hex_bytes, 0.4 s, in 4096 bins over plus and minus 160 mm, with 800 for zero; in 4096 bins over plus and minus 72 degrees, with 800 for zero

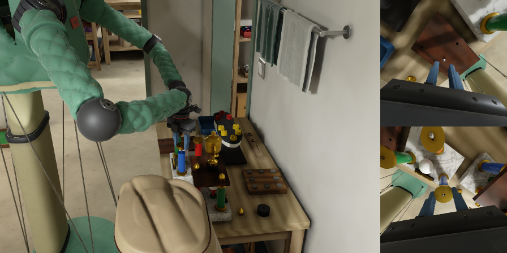R -38 800 1365, 0 100 0, 80 0 -61, 40. L -63 880 1652, 0 100 0, -77 0 -64, 24. Base. Camera 980, 0 46 89, 100 0 0

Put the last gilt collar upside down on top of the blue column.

7FE8018DE7FF813800BA780B8159D8800800800C91800800800
